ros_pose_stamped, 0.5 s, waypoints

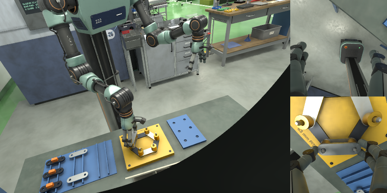R 459 -271 59, 0 0 -100, 50 -87 0, 81, tips 0 -51 146, 12 48 147, -12 47 147. L 497 261 210, 0 0 -100, 0 -100 0, 126, tips 0 75 145, 12 -74 147, -12 -74 147. Base. Camera 937 -578 680, -61 55 -58, 73 67 -14
right_pose: {position: {x: 0.4590, y: -0.2705, z: 0.0592}, orientation: {x: -0.966, y: -0.259, z: 0.001, w: 0.000}}
right_gripper: {position: 0.0809}
right_thumb: {thumb_x: 0.0000, thumb_y: -0.0505, thumb_z: 0.1455}
right_index: {index_x: 0.0115, index_y: 0.0477, index_z: 0.1468}
right_middle: {middle_x: -0.0115, middle_y: 0.0473, middle_z: 0.1465}
left_pose: {position: {x: 0.4972, y: 0.2607, z: 0.2096}, orientation: {x: -1.000, y: 0.000, z: 0.001, w: 0.000}}
left_gripper: {position: 0.1261}
left_thumb: {thumb_x: 0.0000, thumb_y: 0.0751, thumb_z: 0.1454}
left_index: {index_x: 0.0115, index_y: -0.0741, index_z: 0.1465}
left_middle: {middle_x: -0.0115, middle_y: -0.0741, middle_z: 0.1465}
base: {forward: 0.0000, left: 0.0000, turn_left: 0.000}

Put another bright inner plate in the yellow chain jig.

right_pose: {position: {x: 0.4588, y: -0.2717, z: 0.0743}, orientation: {x: -0.967, y: -0.256, z: 0.001, w: 0.000}}
right_gripper: {position: 0.0826}
right_thumb: {thumb_x: 0.0000, thumb_y: -0.0522, thumb_z: 0.1455}
right_index: {index_x: 0.0115, index_y: 0.0493, index_z: 0.1468}
right_middle: {middle_x: -0.0115, middle_y: 0.0490, middle_z: 0.1465}
left_pose: {position: {x: 0.4973, y: 0.2610, z: 0.2094}, orientation: {x: -1.000, y: 0.000, z: 0.001, w: 0.000}}
base: {forward: 0.0000, left: -0.0001, turn_left: 0.000}
